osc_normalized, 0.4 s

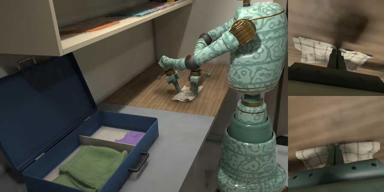R 344 36 23, 1 0 -100, 2 100 0, 2. L 461 29 25, -41 0 -91, -1 -100 0, 3. Base. Camera -53 1706 748, 39 -83 -39, -92 -38 -9

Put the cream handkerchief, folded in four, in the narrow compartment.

[0.010, 0.000, 0.231, 0.000, 0.000, 0.000, 1.00, -0.006, 0.001, 0.236, 0.000, 0.000, 0.000, 0.89, 0.000, 0.000, 0.000]
